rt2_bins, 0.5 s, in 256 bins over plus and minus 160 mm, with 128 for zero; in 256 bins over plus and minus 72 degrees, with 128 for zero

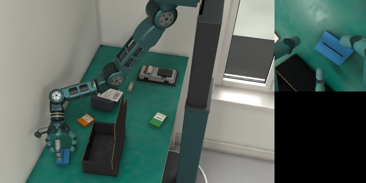R 433 385 72, -10 32 -94, 28 -90 -34, 82, tips 0 -49 153, 43 25 152, -43 25 152. Base. Camera -121 1250 1340, 17 -71 -68, -97 -23 0

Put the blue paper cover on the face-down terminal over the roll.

0 129 128 93 129 127 129 114 128 128 128 128 128 128 128 128 128 128 128 128
